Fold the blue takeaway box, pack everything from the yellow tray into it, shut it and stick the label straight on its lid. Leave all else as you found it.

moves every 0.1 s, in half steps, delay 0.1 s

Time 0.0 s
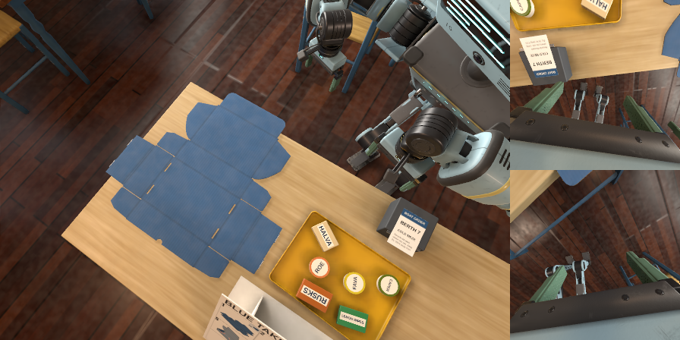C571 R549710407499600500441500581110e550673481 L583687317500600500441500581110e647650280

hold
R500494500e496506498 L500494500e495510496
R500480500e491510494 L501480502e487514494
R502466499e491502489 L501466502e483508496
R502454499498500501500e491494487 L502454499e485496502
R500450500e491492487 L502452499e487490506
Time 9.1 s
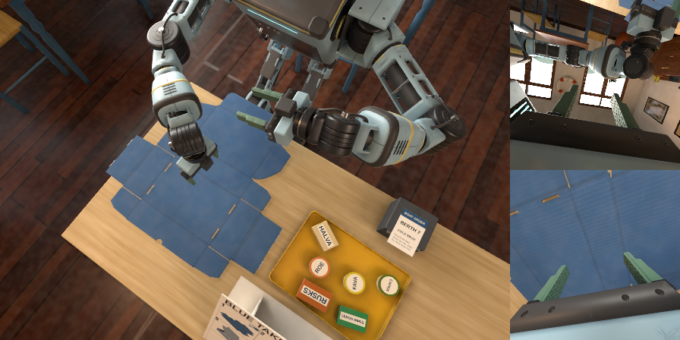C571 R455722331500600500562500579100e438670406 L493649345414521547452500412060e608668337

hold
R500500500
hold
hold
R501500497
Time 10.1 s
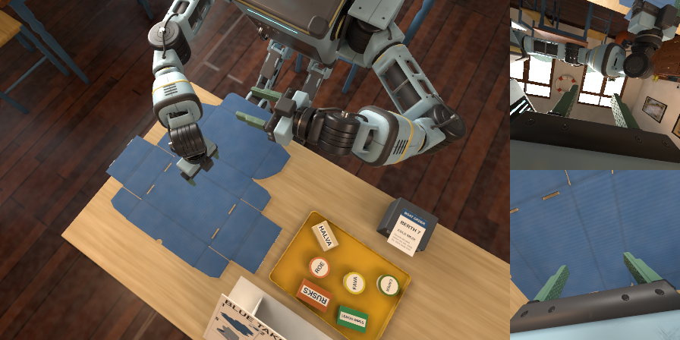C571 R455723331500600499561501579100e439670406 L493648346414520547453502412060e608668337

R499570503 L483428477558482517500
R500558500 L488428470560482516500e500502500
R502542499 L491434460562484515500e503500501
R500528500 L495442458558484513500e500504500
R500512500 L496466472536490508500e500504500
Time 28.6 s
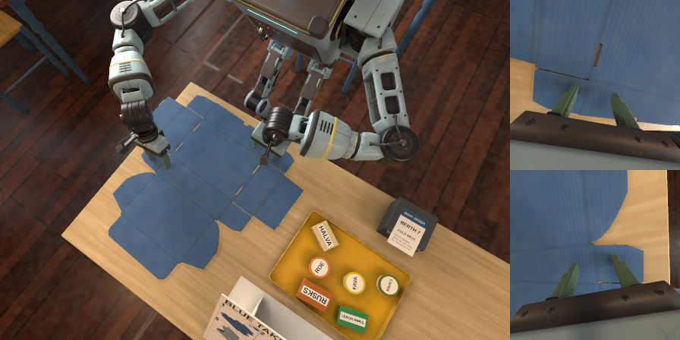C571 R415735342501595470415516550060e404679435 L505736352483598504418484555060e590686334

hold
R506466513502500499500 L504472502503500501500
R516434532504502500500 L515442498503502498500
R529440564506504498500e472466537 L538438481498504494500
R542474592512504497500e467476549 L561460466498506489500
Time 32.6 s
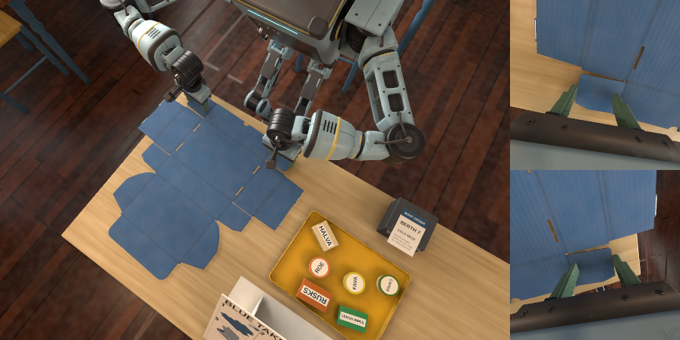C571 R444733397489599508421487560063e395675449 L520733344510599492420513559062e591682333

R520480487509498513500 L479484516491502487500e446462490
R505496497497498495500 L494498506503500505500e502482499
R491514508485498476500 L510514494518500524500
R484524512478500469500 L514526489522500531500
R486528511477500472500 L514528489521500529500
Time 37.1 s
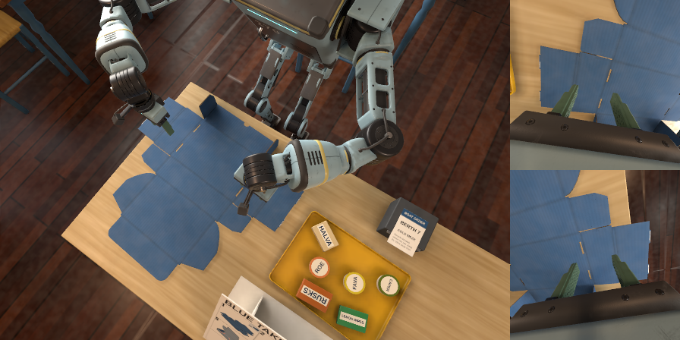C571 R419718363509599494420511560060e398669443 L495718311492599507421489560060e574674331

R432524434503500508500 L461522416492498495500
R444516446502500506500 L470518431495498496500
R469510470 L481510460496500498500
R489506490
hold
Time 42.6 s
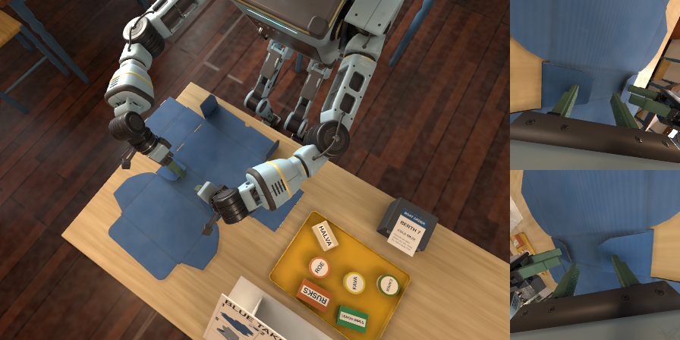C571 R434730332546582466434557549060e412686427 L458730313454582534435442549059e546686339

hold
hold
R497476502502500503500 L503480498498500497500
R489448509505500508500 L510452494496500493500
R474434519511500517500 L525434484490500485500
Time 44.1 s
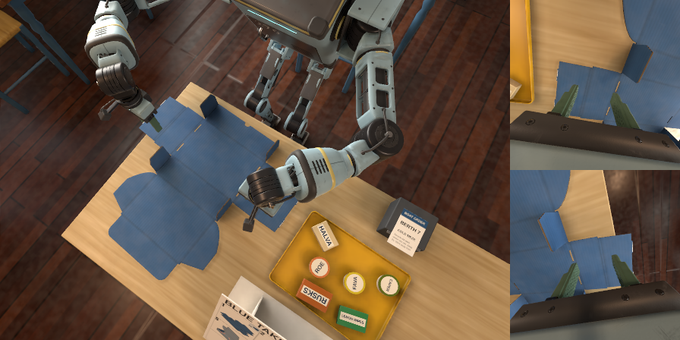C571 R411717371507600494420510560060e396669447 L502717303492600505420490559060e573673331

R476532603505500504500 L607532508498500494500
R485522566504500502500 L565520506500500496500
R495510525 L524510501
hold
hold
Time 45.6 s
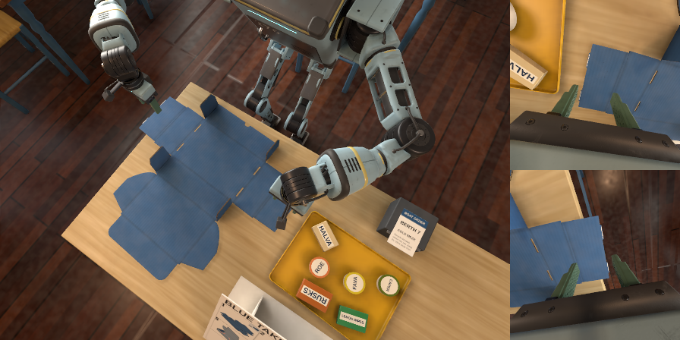C571 R407723389505600496420506560060e390672466 L520723304495600504420494560060e593675333

R508576502488502481500 L503574501499502498500
R503548498483502477500 L498550501
R502528499488502484500 L498532504
R502514499493500493500 L498520501
L499510498
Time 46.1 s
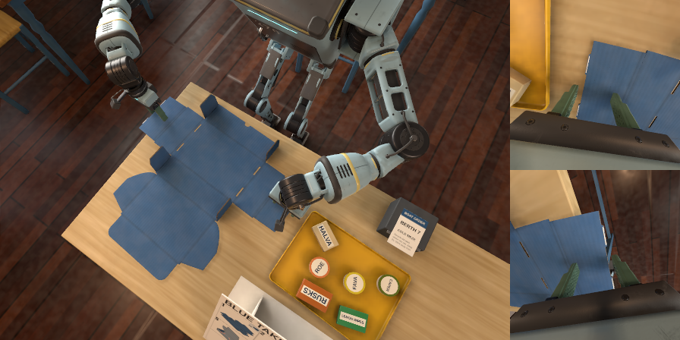C571 R409738389519597486423523559060e389680472 L521737305496600503421495561060e594682333

R500502500 L500508500
hold
hold
R506500494 L493504504
R512500490e501494490 L487502509
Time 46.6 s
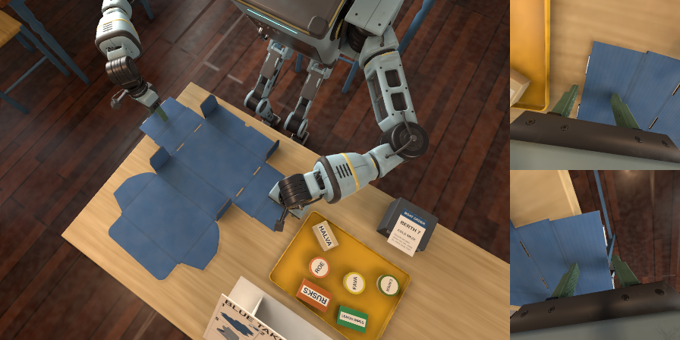C571 R409738389519597485423524559060e389681473 L521738305496600503420495560060e593682333

R512498490 L484502512
R509496492501500502500 L488500510
R508490495511500514500 L491490508496500493500
R511482495522500531500 L489478509489500486500
R512476492530498543500 L487470509485500481500e466474491
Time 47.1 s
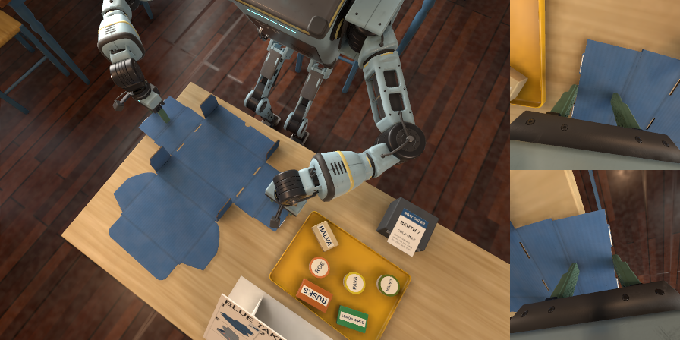C571 R410737388511599491422514561061e390679469 L519736306501600499420501560061e591682333

R513474491534498545500 L484470512483502477500
R516472488528498537500 L481472515482502476500
R516476488520498528500 L481478515484500479500
R505496497502500503500 L493496504500500500500
R491518508484500479500 L507516493515502519500
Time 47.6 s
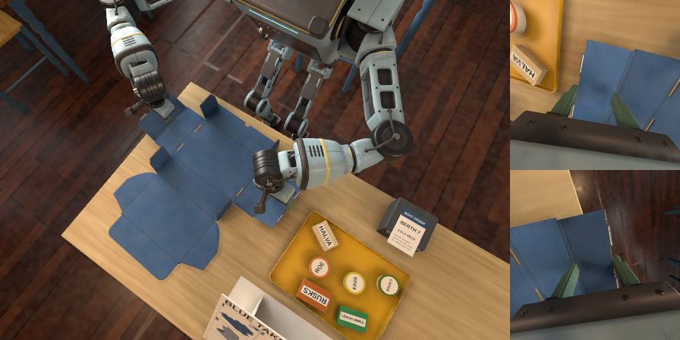C571 R413730386479596516424473559061e395672448 L517729308521596483423527558061e581676331

R484530512472498461500e468518587 L516528488520500528500
R486530511465500453500 L516528488521500529500
R490522506466500455500 L512526490519500526500
R497516502472500463500 L504520495516500521500
R507508493484500479500 L492510505508500512500
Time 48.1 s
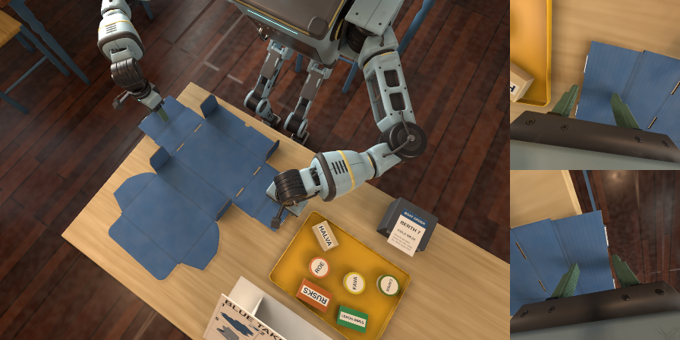C571 R409737389513599490421516560060e390678468 L520736305499600501421499561060e592681333

R516500488497500495500 L484500512503500505500
R517482486509500511500 L483480514e491486496
R517464489515500519500 L483460514
R530446481505500508500 L469444522508500512500
R542444473496498493500 L457446532517500523500
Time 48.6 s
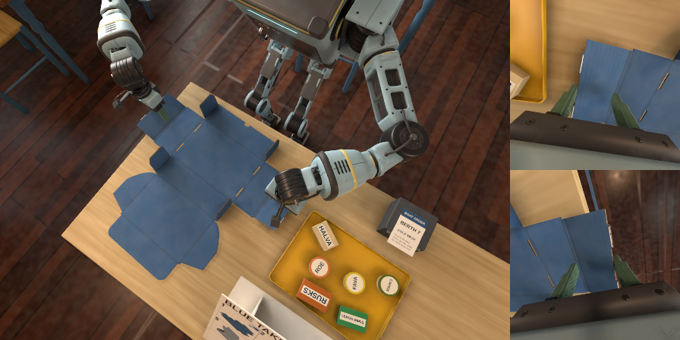C571 R412732386509599492421512561062e390677466 L518731307496600503421495560062e592679333

R548472467486498483500 L449474540520502528500
R543508468484500479500 L452510536518502524500
R544534469494500487500 L452530536
R542530469502500499500 L454530532503500501500
R538518474507500507500e515496453 L462516529495500492500
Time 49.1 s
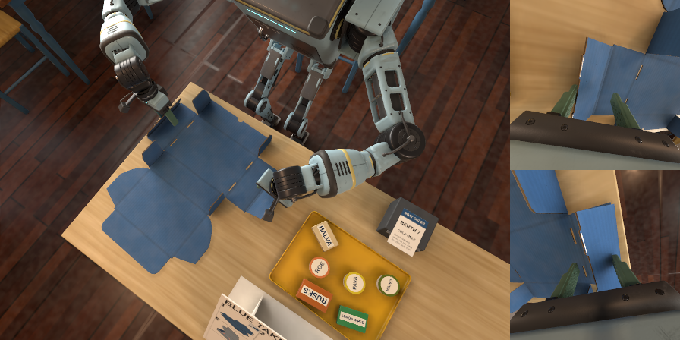C571 R423729378519597485423524559061e391678462 L507729315480597515423475559061e591681333

R529498479508500512500 L467500526491500489500
R525480484508500512500 L472480523492500491500
R524470485506500510500 L477468520494500490500
R521468484506500510500 L477468517494500490500
R521470484508500509500 L477470517494500490500e466470495
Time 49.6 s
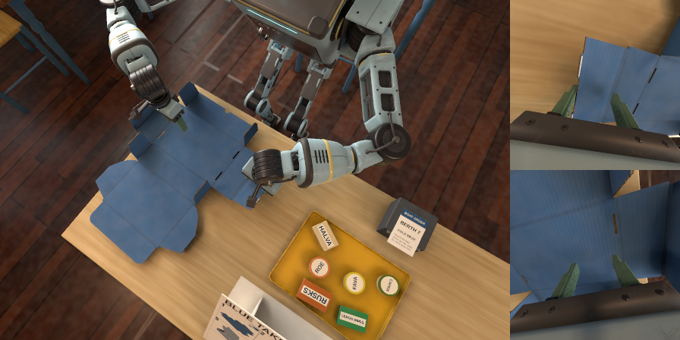C571 R430725373510599492421513560060e395674449 L499725321489599508421487560060e581680332

R521474484509500511500 L477474517492500488500e463476498
R517480486508500512500 L483478514491500489500e468482499
R512488492 L488488510
R502494499 L498494501
R472502520495500492500 L526502478507500507500
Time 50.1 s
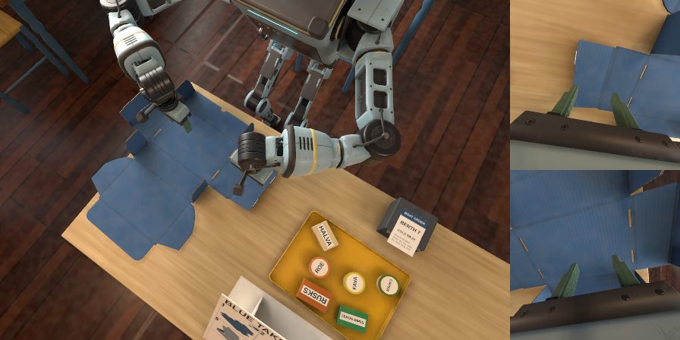C571 R435720370503600498421504561060e400670440 L495720324497600502421496561060e573674331

R447504539491500487500 L552504459510500512500
R448476538 L553476461
R469438522501498502500e489466524 L533438477497500499500
R494414506503498505500e502450496 L507412496495500496500
R510410494503500505500e513452475 L489410509497500495500
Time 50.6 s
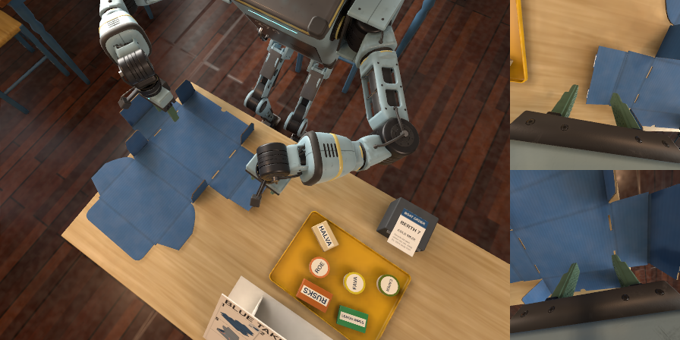C571 R425712377507600494421509560060e394668451 L504712317492600505421491560060e582673331

R512442492e512466478 L488442510
R505480497e505488492 L496480505
hold
L500502500
hold
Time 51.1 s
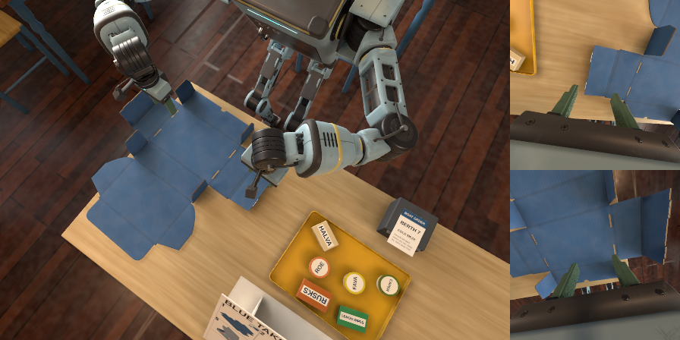C571 R427702375506600495421507560060e396661448 L503702319494600504421493560060e579667331

hold
R495534465495500510530 L516508488
R490568433490500521500 L532514475
R495588429490500521500 L540516470
R499594443493500514500 L540514470
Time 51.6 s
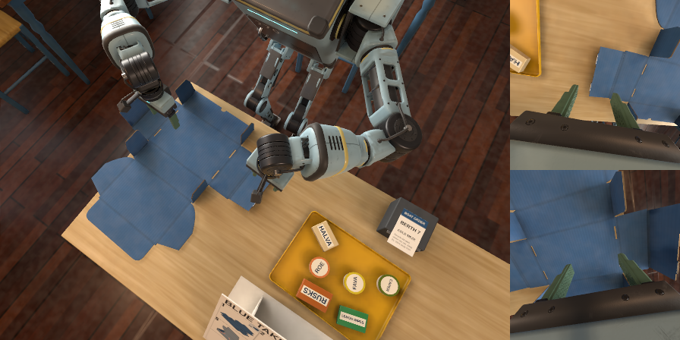C571 R426711367496600491420502560088e398664443 L507703315494600504421493560060e581668331

R502602458e520542468 L538514474499500498500
R503602467e517542478 L538516474
R501578480 L538518471e528498503
R501550494 L537518472e529500505
R500530500 L534520476
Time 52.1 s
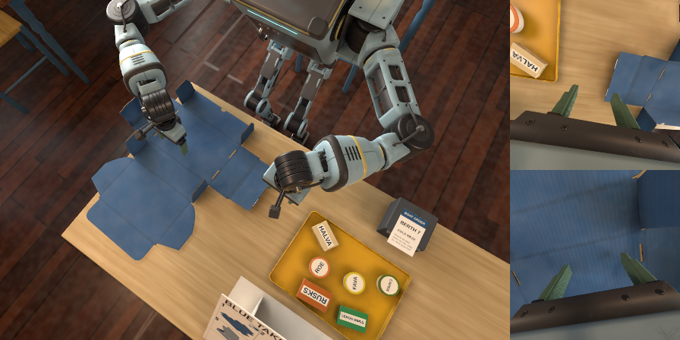C571 R426735358492599490420500560090e403675435 L517708307495600504421494560060e590669332

R502520499 L529530479499498498500
R508512495 L523538483
R519512485 L512546490
R534512476 L506550494
R546512468 L502548496
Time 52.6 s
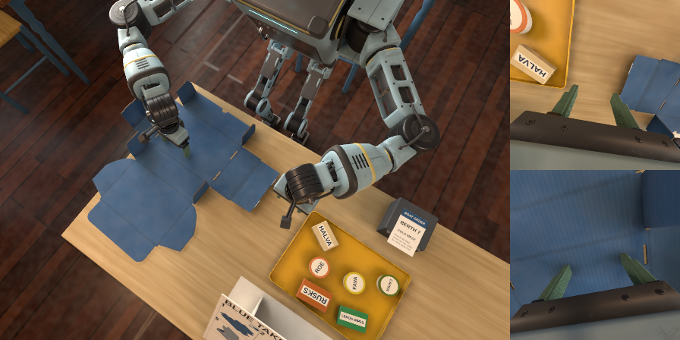C571 R428737356491599490420499560090e404676434 L523717303495600503420494560060e595672333

R551512465 L499528498
R555512463 L499510498
R555512463
R553512464
R547512470e536502467
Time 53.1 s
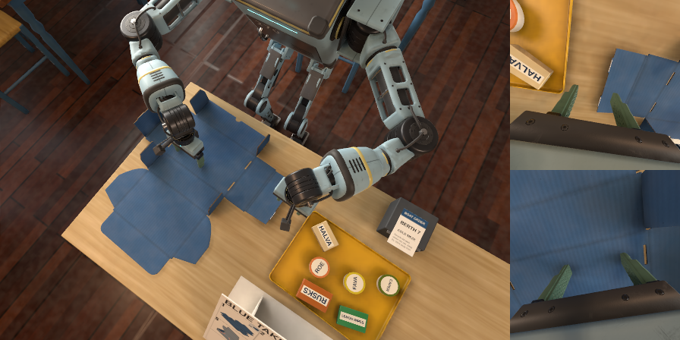C571 R441737347491599490420499560090e414677423 L523722303496600503420494560060e595675333

R539512475
R529512482
R519510488
R510510494
hold
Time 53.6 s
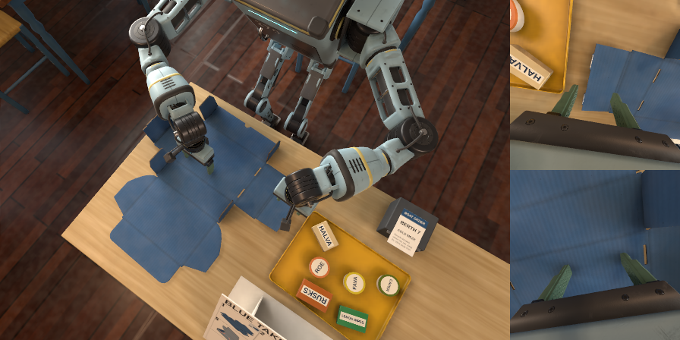C571 R448737342491599490420499560090e421677417 L523722303495600503420494560060e595675333

hold
hold
hold
hold
L501502497
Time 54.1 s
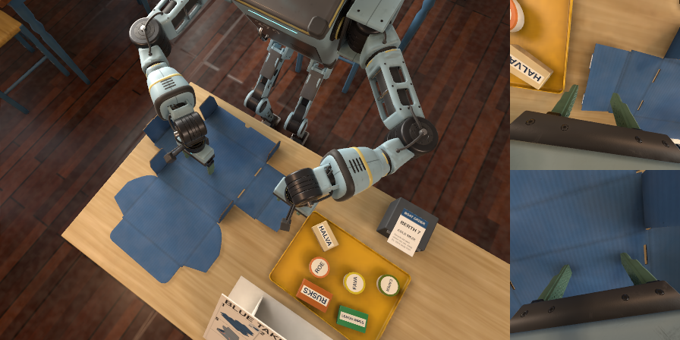C571 R448737341491599490420499560090e421677417 L523722303495600503420494560060e595675333

hold
hold
L499502498
hold
L499506498501500502500
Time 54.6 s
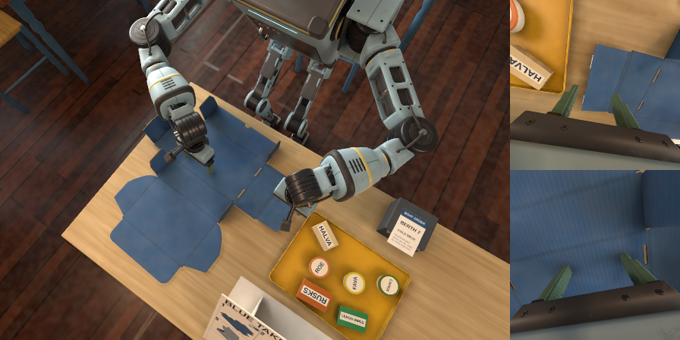C571 R448737341491599490420499560090e421677417 L523722303495600503420494560060e595675333

L498534501504500507500
L497560502506500510500
L495566503508500509500e512522507
L494550502505500508500
L492530503503500505500
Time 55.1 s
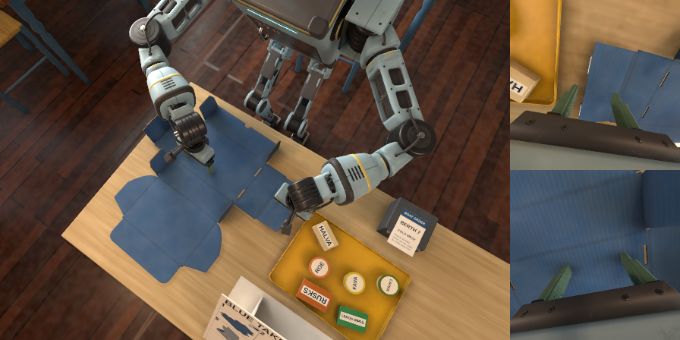C571 R448737341491599490420499560090e421677417 L522734304489599508421486559060e597680334

L492514505
L487504509
L484498512
L484482512499500498500
L485464510498500497500
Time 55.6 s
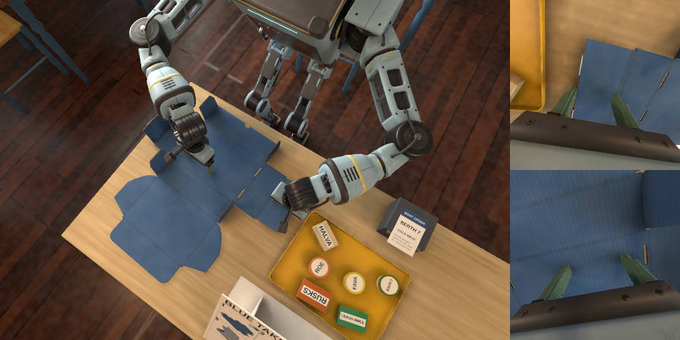C571 R448737341491599490420499560090e421677417 L520736306488599509421485559060e596681334

L471450518501500502500
L464448525504500507500
L471468521
L485492510
L492502503502500503500
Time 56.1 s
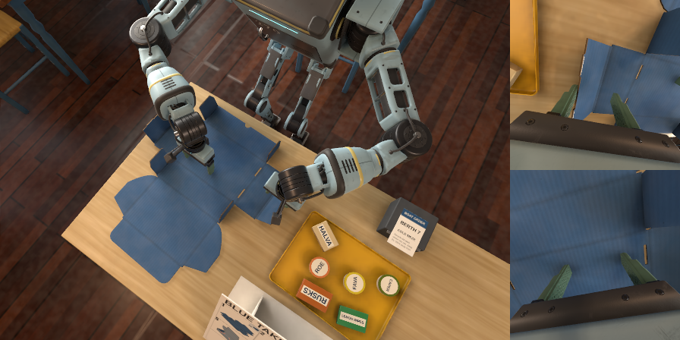C571 R448737341491599490420499560090e421677417 L515725310487599509421484559060e593678333

L496502500
hold
L490506506505500504500
L475514516511500514500
L462524526512502516500
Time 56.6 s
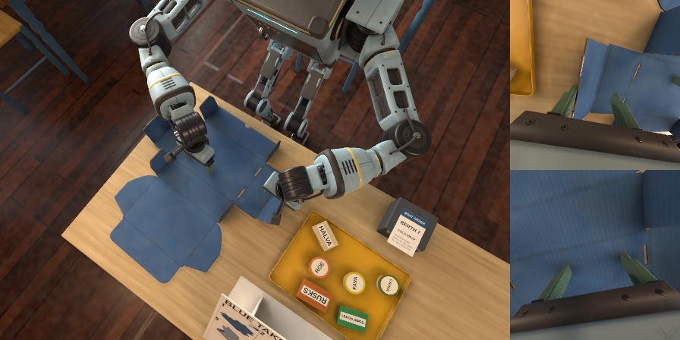C571 R448737341491599490420499560090e421677417 L513726311484598512421480558060e593678333

L456532531504502507500
L459524529497500495500
L466508524492500488500
L472490520490500488500e464482492
L468474520492500491500
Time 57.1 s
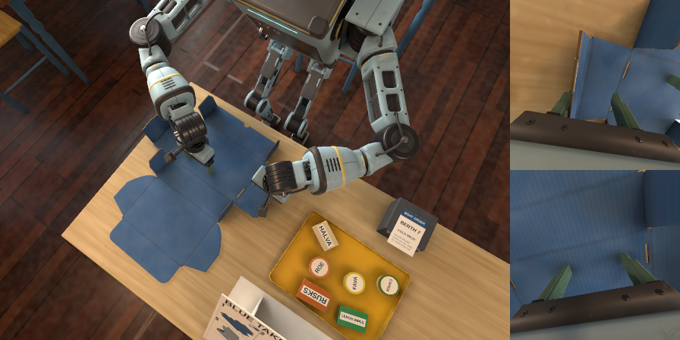C571 R448737341491599490420499560090e421677417 L505730317485598511421482559061e587682332

R504512500499500498500 L470466519496500493500
L470468519496502493500
L471474521495502492500
L472480520495500492500
L476488518496500493500
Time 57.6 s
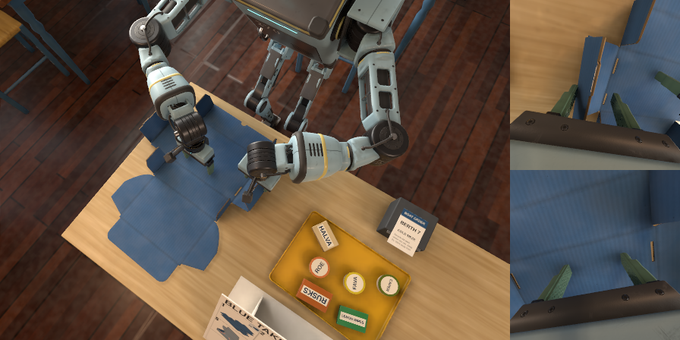C571 R447737341491599489420499560090e421677417 L499721322495600504420494559061e578676331

L484494512
L503504498503502505500
L535514473510502512500
L552500459511500514500
L547462465504498507500
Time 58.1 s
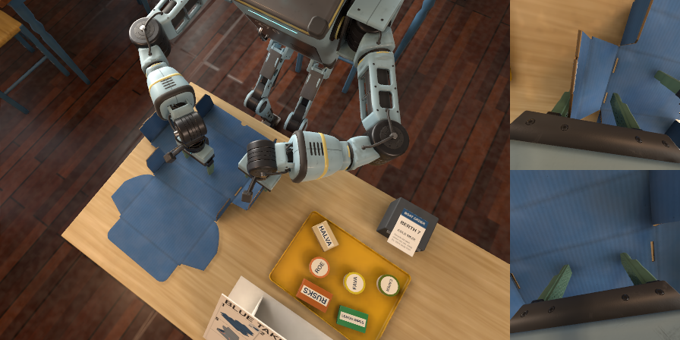C571 R447737341491599489420499560090e421677417 L501721320494600505420492560060e578675331

L523426483499500498500e513458499
L497406502497500495500
L487418509497500495500
L492458505
L497492499
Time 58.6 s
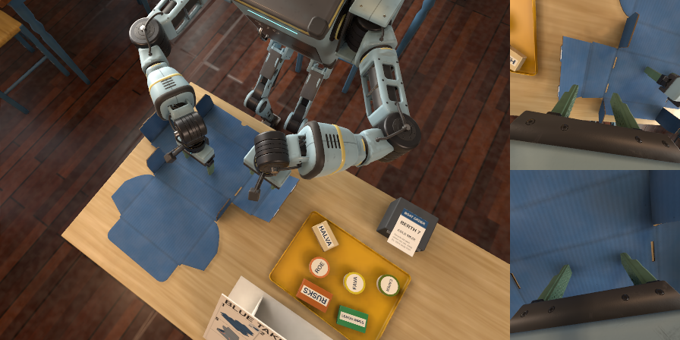C571 R448737341491599489420499560090e421677417 L504702318494600504420493560060e580667331

L499502498
hold
L517504486
L553510461500498500500
L574528448
